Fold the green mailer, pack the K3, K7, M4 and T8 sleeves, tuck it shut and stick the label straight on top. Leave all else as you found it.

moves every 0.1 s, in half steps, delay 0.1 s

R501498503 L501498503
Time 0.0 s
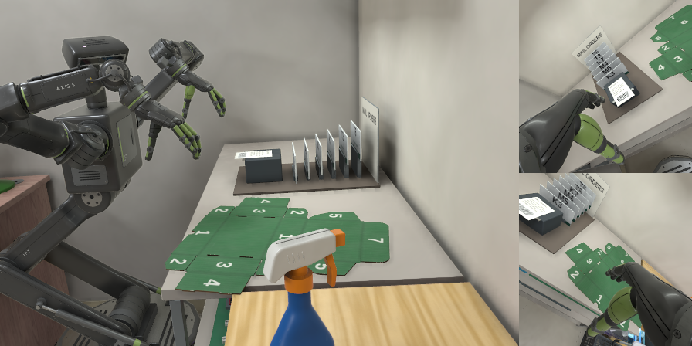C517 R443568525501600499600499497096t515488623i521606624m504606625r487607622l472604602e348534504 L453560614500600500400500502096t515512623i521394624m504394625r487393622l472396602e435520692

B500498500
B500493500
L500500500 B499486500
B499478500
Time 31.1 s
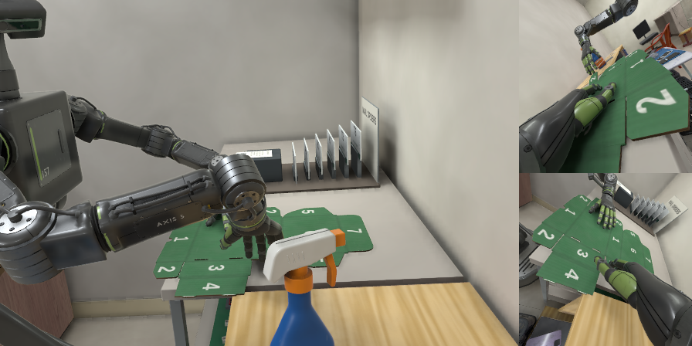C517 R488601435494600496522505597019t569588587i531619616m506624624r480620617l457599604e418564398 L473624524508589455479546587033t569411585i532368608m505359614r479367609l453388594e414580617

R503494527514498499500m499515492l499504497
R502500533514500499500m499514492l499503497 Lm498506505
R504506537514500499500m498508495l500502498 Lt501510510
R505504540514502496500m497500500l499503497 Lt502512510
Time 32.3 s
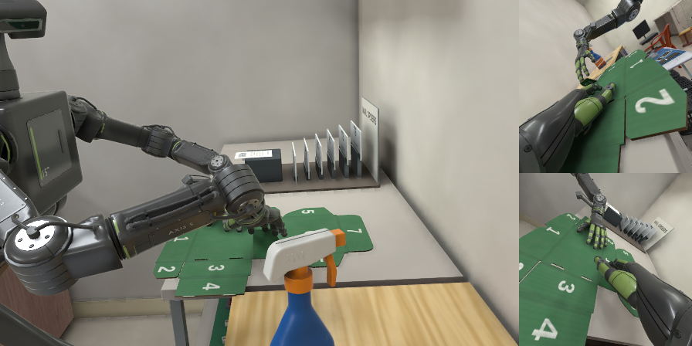C517 R489604460498599514522487597024t569588587i531619616m504634618r480620617l457600604e420571403 L473624524508589455479546587032t568411585i532368608m505358614r478367608l453388594e414580617

R501528510495498501500m502487507l500502498 Lr501504503
R501516505497498501500l499503497
R502506501l499503497 Lt496507510m500507505
Rm500498501 Lt495506510r501504504
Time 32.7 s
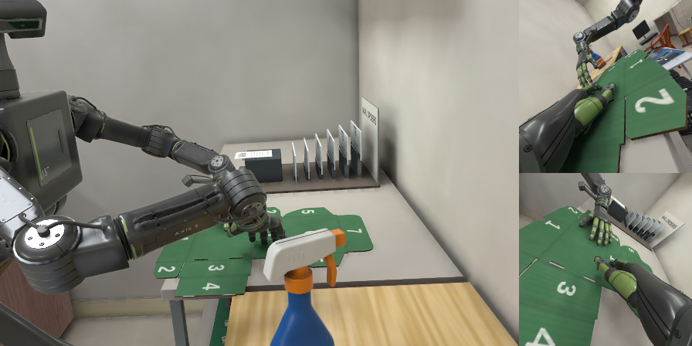C517 R489609463497599510522491597019t569588587i531619616m506624624r480620617l457599604e421572405 L473624524508589455480546587032t568411585i532368608m505358614r478367608l453388594e414580617

hold
R502502497496500502500m500499500l500502498 Lm500508505
R500476479491500504500l499503497 Lt496507510
R500446456486500504500m501500500l499503497 Lm501508505
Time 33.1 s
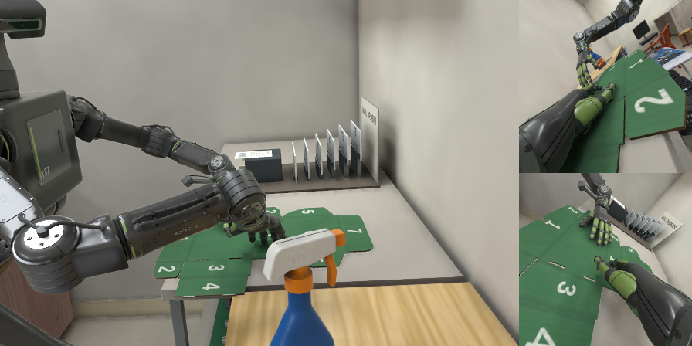C517 R489609463498599510522491597019t569588587i531619616m506624624r480620617l457600604e421572405 L473624524508589455480546587032t567410585i532368608m505358614r478367609l453388594e414580617

R500438436482500503500m500501500l499504497 Lr502504503
R497454422478498506500m500503499l499503497 Li500500501
R483478421478498506500l500502498
R464496431483500502500l499503497
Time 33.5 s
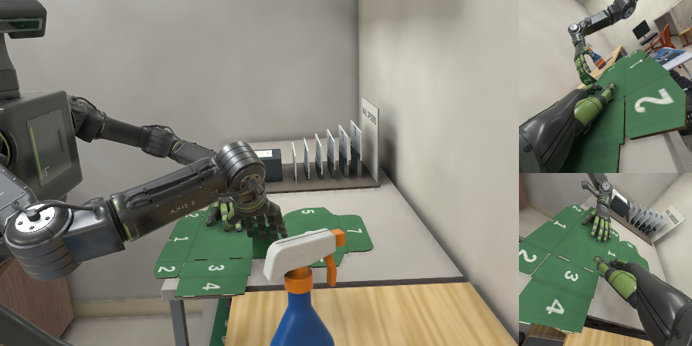C517 R488599450495600497522504598020t569588587i531619616m506625624r480620617l457600604e421564402 L473624524508589455480546587032t568410585i532368608m505359613r479367609l453388594e414580617

R437506452489500498500l499503497e444492445
R417510473493500496500l499504497
R407510485493500496500l499503497 Lt495507511i500501501m501507506
R406508487494500494500l500502498
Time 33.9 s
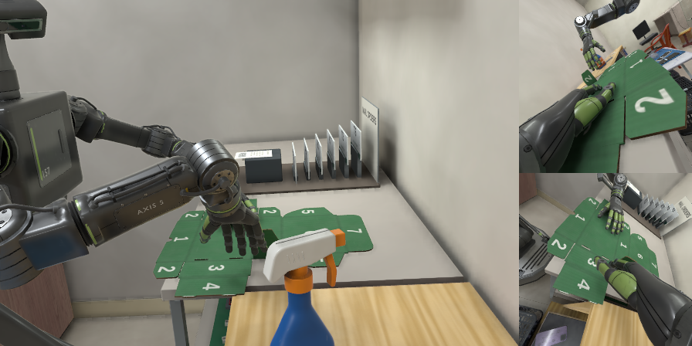C517 R476599438496599487522513597020t569588587i531619616m506627623r480620617l457600604e410562391 L473624524508589455480546586032t568410585i532368608m505359613r479367609l453388594e414580617

R408508488494500494500l499503497
R408510488494500494500l499503497 Li501501500
R408510488494500494500l499504497 Lr502504503
R412512488496500495500l499503497 Lt496508510
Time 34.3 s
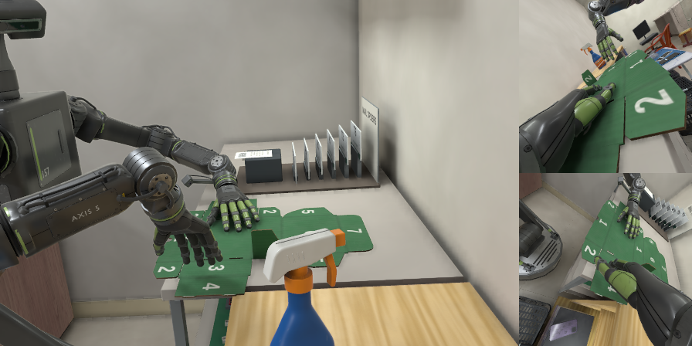C517 R455601435501598482523517596020t569588587i531619616m506627623r480620617l457600604e391560380 L473624524508589455479546586032t567410585i532368608m505359614r479367609l453388594e414580617

R442520496497500498500l500502498 Lt497508510i500501500
R476528505l499503497 Lm502508505
R499522506l499503497 Lr502504503
Rl499504497
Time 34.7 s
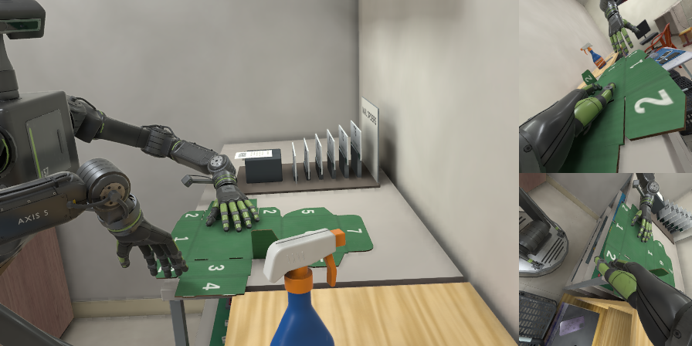C517 R442605434505598479523519595021t569588587i531619616m506627623r480620617l457599604e378555376 L473624524508589455479546586032t567410585i533369608m505359614r479367609l453388594e414580617

Rl499503497 L500534504
Rl500502498
Rl499503497 Lt497508510m501507505
Rl499503497 Li499500501
R504502500
R507502500l499503497
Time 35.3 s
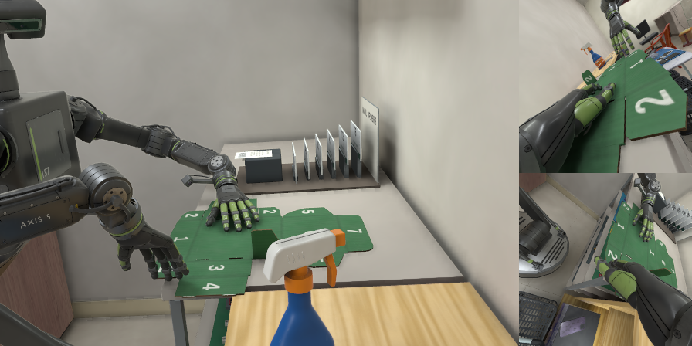C517 R442606434504598479523519595021t569588587i531619616m506627623r480620617l457600604e378555376 L473624524508589455479546587032t568411585i533368608m506359614r479367609l453388594e414580617

R507502500l500502498
Rl499503497
Rl499503497
Rl499504497 Li499500500r501504503
Rl499503497 Lt497507510
R503506499l500502498
R503510499l499503497 Lt497507509i500501500
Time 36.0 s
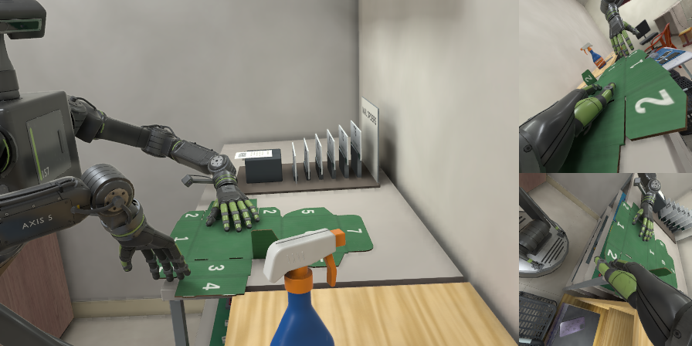C517 R443606434504598479523519595021t569588587i531619616m506627623r480620617l457600604e379556376 L473624524508589455479546587032t568411585i532368608m506359614r479367609l453388594e414580617

R502512501l499503497 Lt498508509
R502500501m499500500l499504497
Rl499503497
Rm500501500l500502498
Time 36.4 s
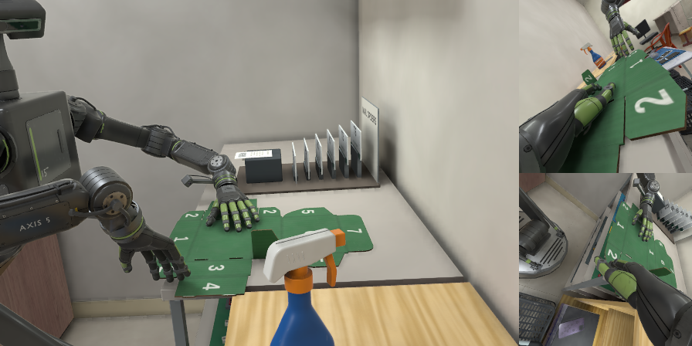C517 R443607434505598480523518596021t569588587i531619616m506627623r480620617l457600604e378556376 L473624524508589455479546587032t567410585i532368608m506359614r479367609l453388594e414580617

R503500502l499503497 Lt497507510
Rl499503497 Li500501501
Rl499504497
R503500502m500499500l499503497 Lt498508509i501501501
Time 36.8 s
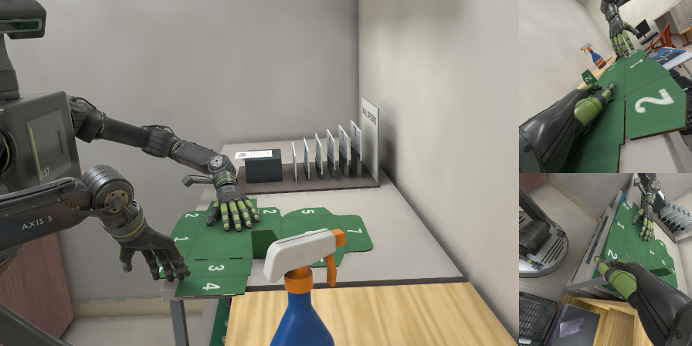C517 R443607434504598479523519595021t569588587i531619616m505628623r480620617l457600604e379556376 L473624524508589455479546587032t567410585i532368608m506359614r479367609l453388594e414580617

R503500506l499502498
R502500508m500500499l499503497
R501500510l499503497 Lt497507510r501504503
R503500511l499504497 Lt496506509
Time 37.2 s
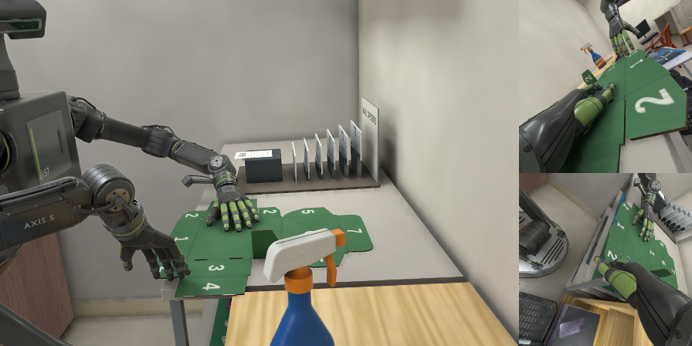C517 R443606435504598479523519595021t569588587i531619616m505627622r480620617l457599604e379556376 L473624524509589455479546587032t567411585i533368608m506359614r479367609l453388594e414580617

R503500511l499503497
R503500511l500502498 Lt497507509i500501501m501507506
Rm500504499l499503497 Lt496506509
R503502499m501506498l499503497 Lt495505509
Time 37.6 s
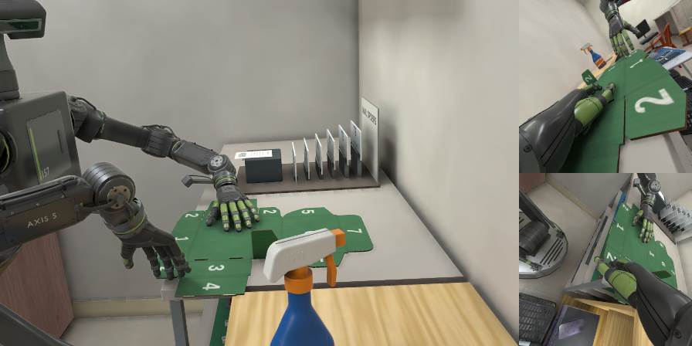C517 R443606437504598479523519595018t569588587i531619616m505622624r480620617l457599604e380557377 L473624524509589455479546587032t567410585i533368608m506358614r479367609l453388594e414580617

Rm501507497l499504497
Rm501507497l499503497 Lm501508505
Rm501507496l500502498
Rm501508496l499503497 Lt496506510i500501501
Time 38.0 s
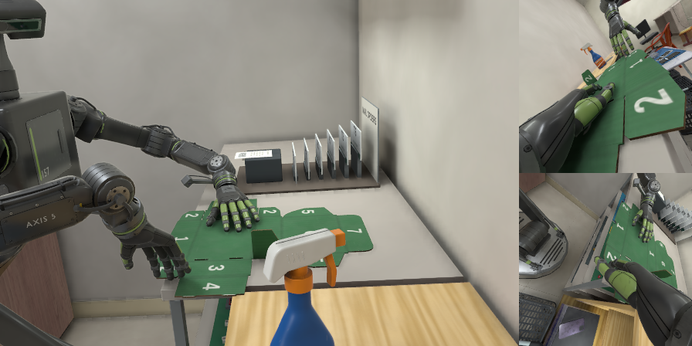C517 R443606436504598479523519595019t569588587i531619616m506625624r480620617l457600604e380557376 L473624524509589455479546587032t567410585i532368608m506358614r479367609l453388594e414580617

Rl499503497 Lr501504503
R502500504m500508496 Lt496507510m501508506
R501498503504498500500m500508495 Lt496506509
R501494503507498500500m500509495l500502498
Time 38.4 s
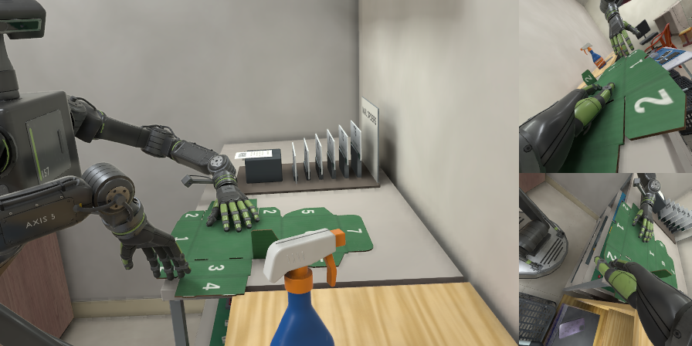C517 R443606436504598480523519595020t569588587i531619616m505625624r480620617l457600604e380556376 L473624524508589455479546587031t566409585i532368608m505359614r479367609l453388594e414580617

R502490504509498501500l499503497 Lt498507509
R504490505510498499500m501509495l499503497 Lt499508509i500501500
R503490506511498497500m502510494l499504497
R502488508513498498500l499503497 Lt500508508
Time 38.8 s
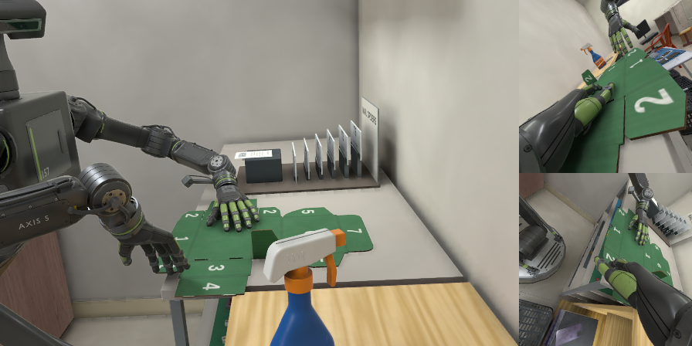C517 R443605436505599485523514596020t569588587i531619616m505625624r480620617l457599604e378555376 L473624524509589455480546586031t567409585i532368608m506358614r479367609l453388594e414580617

R503488511514498499500l500502498 Lt501509509m501509506
R504490514515498497500m502512493l499503497 Li500501501
R503490515514498496500l499503497 Lt502510509
R503490518514498496500m502513492l499504497
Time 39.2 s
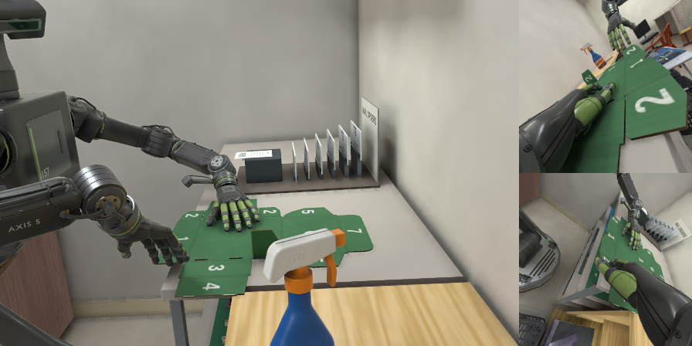C517 R443602437508600496522503597019t569588587i531619616m506624624r480620617l457599604e375554375 L473624524509589455479546587031t567410585i533368608m506359614r479367609l453388594e414580617

R503492523514498499500m501514492l499503497 L498534503
R504494530514498499500l500502498 Lt502510509r500504503
R505500535515496497500l499503497
R506504538514496496500l499503497 Lm500508506
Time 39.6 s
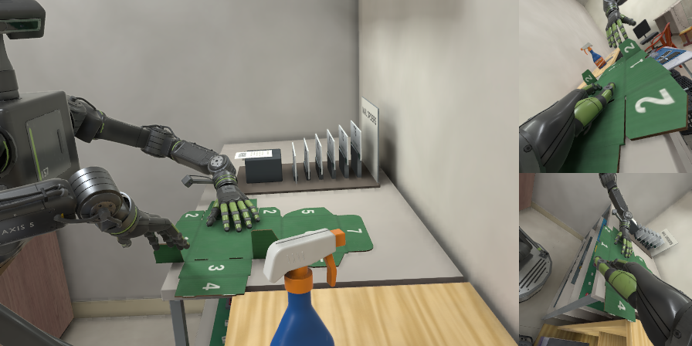C517 R443599442510599507521491597025t569588587i531619616m507637617r480620617l457599604e374553375 L473624524509589455479546586031t567410585i533368608m506359614r479367609l453388594e414580617

R505502542513498498500m500499501l499504497 Lt502509509
R505504547510500499500m500496503l499503497 Lt501509509i499501501
R506512550505500499500m500495503l500502498 Lt502510509m499509506
R505518551500500500500m499494504l499503497
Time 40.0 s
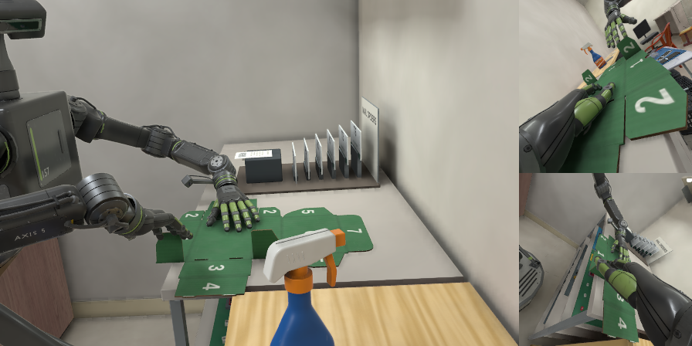C517 R444600452512598516520481596025t569588587i531619616m506636618r480620617l457600604e376556376 L473624524509589455479546586031t567410585i532368608m506358614r479367609l453388594e414580617

R505522551495500501500m499493504l499503497
R506526545492500502500m500492505l499504497 Lt501509509
R505530535491500504500m500491505l499503497 Lr500504503
R504532525491500504500m500490506l500502498
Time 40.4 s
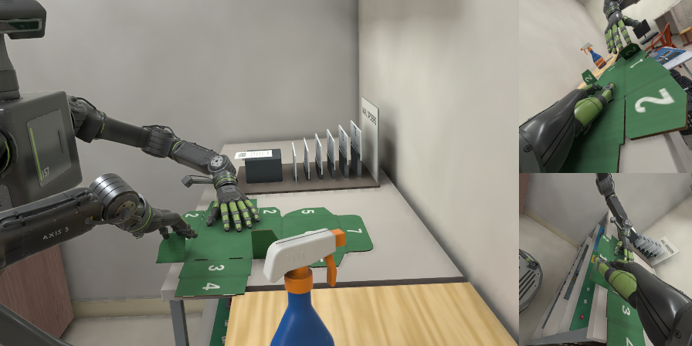C517 R444604461512598514520484597024t569588587i531619616m506634619r480620617l457600604e384562378 L473624524509589455479546587031t567410584i532368608m506359614r479367609l453388594e414580617

R503530515492500502500m500490505l499503497
R501522510l499503497 Lt501508509
R501512505497500501500 Lt500508509
Rl499503497 Lt501509509
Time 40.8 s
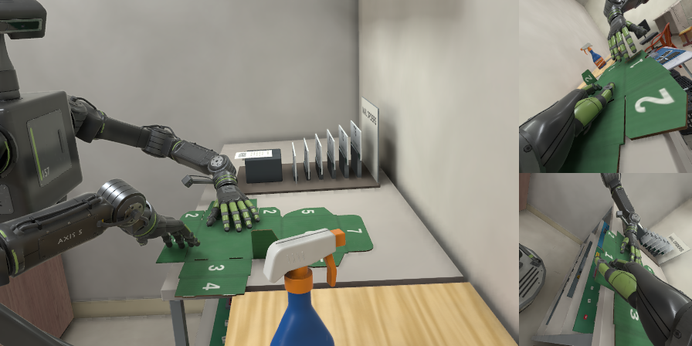C517 R444610465511599509520489597020t569588587i531619616m506625624r480620617l457600604e388566381 L473624524509589455480546587031t567410585i532368608m506359614r479367609l453388594e414580617

Rm500499501l500502498 Lt502510509
Rl499503497
R502492489495500501500i502513492m500516491r499513491l497511492
R501460466488502505500m500519488
R499436442483502506500m500517488
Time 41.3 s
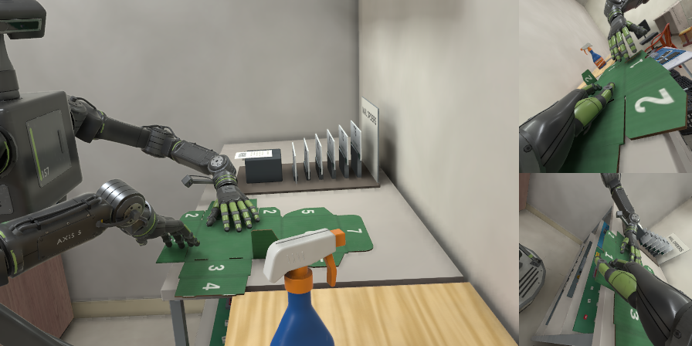C517 R444610464511599509521489597023t569588587i531623614m505629622r480623615l456601603e388565380 L473624524509589455480546586031t567410585i532368608m506359614r479367609l453388594e414580617

R498444420478502506500i500502498m500505496l498506495 Lt503510509
R507460416478502506500m500499501 Li500501502
R536466430484500504500m500494505l499504496
R564468454489500503500m499492507l499504496e543500513 Lr500505503
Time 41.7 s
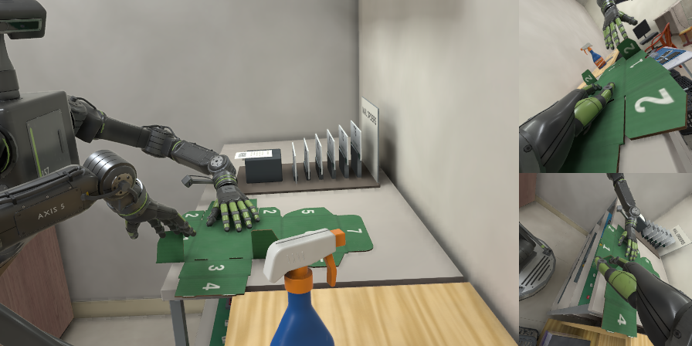C517 R444598449508600495522503597037t569588587i532631608m507648608r479633609l454609598e384558378 L473624524509589455479546586031t567410585i532368608m506359614r479367609l453388594e414580617

R586468483496502502500m499495504e568508523 Lt504511508i500502501
R588478512507502500500m500499500e571516529
R572508539522502499500m500501499e549528526 Lt504511508i500501500
R550536557532502497500e526536519 Lt503510509i500501500m499509507
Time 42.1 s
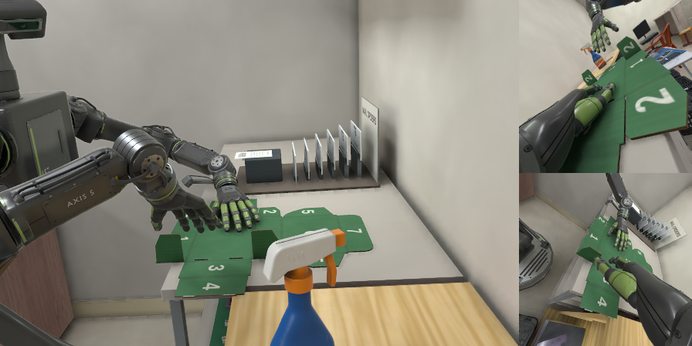C517 R460592444506600494523505597033t569588587i532632608m506640615r479633609l454610597e395559382 L473624524509589455480546586032t567410584i532368608m506359614r479367609l453388594e414580617

R534552566535502495500 Lt502509509r499504504
R526556571536502493500 Lt501509509
R525558572538502494500
R524560567534502497500
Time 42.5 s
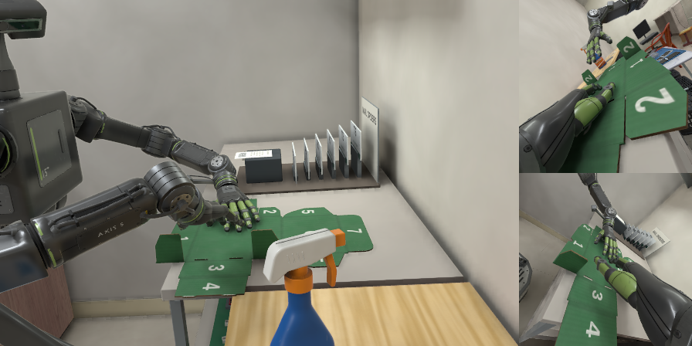C517 R468601459508598518524480595034t569588587i532632608m506641614r479633609l454610597e399568386 L473624524509589455479546586032t567410584i533368608m506358614r479367609l453388594e414580617

R522564559529502498500 Lt501508509
R516562544521502496500
R508554523511502497500 Li499501501
R503540506 Lt502510509m499510506
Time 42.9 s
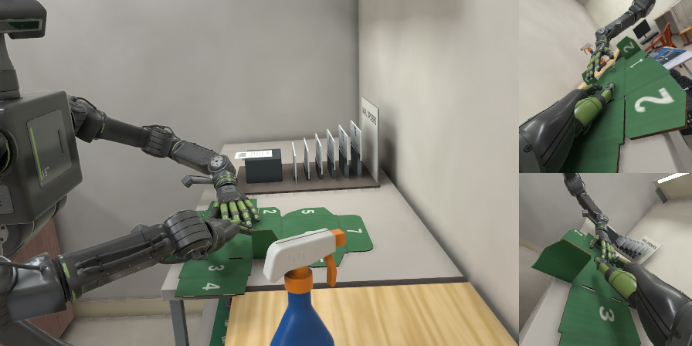C517 R472614472510592539524460588034t569588587i532632608m506641614r479633609l454610597e401581393 L473624524509589455480546586031t567410584i532368608m506358614r479367609l453388594e414580617

R501520498 Lt503510509r500505503
R501506498 Lt503511509
Lt504511508
Lt504511508
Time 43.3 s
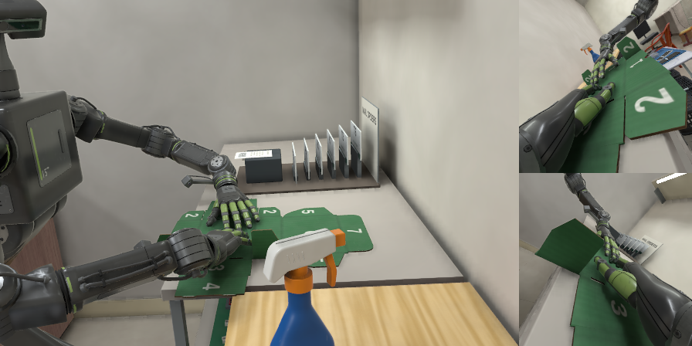C517 R472620473511591540524458588034t569588587i532632608m506641614r479633609l454610597e400584394 L473624524509589455480546586031t567409584i532368608m506359614r479367609l453388594e414580617

hold
Lt503510509i500502501
hold
R500500500 Lt502509509
Lm499509507
Lt503510509
Lt503511509
hold
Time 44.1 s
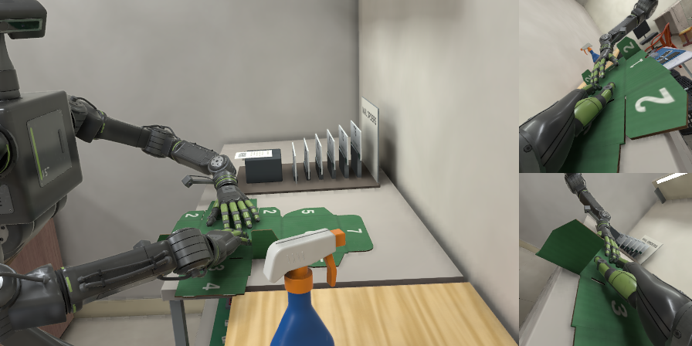C517 R472620473511591540524458588034t569588587i532632608m506641614r479633609l454610597e400584394 L473624524509589455480546586031t567410584i532369608m506359614r479367609l453388594e414580617

R502508501
R502518501 Lt502509509i500501502
R502522501 Lm498509507r499504503
R503520499
R500518500 Lt503510509i500501501
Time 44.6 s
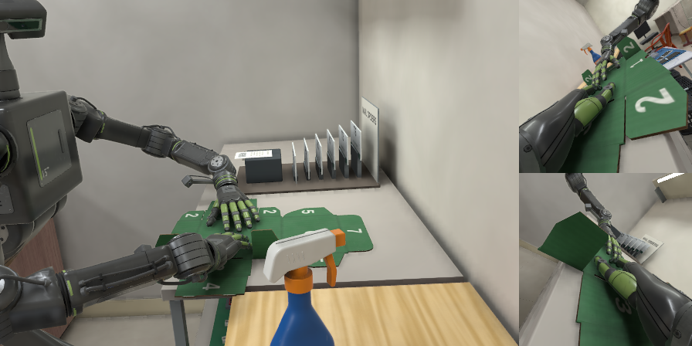C517 R472622473511591540524458588034t569588586i532632608m506642613r479633608l454610597e399585394 L473624524509589455480546586032t567410585i532368608m506359614r479367609l453388594e414580617

Rm500498502r500499501 Lm499510506r500504503
Ri500499501m500497502l500503497 Lt504511508
Rt500497503m500497503r500498502l500503496 Lt504511508
R503514499t500497504m500496503l500503496 Lt505512508
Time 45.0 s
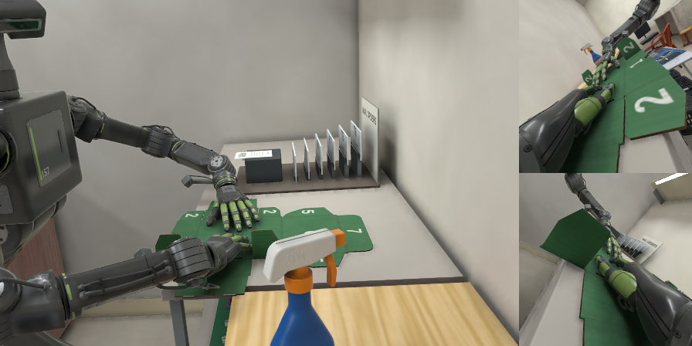C517 R472623473512590542524457587034t568589584i532633607m506643612r479634608l454611596e399586395 L473624524509589455480546586031t567410585i532368608m505359614r478367609l453388594e414580617

R503518499i500498502r500497502l499503496 Lt504511509i500502500
R501524498t500496504r500497502l499504496 Lt503509508r500504503
R500528500t500496505m499495503l499503497 Lt502509508
R500530500t500495506m499495504r500497503
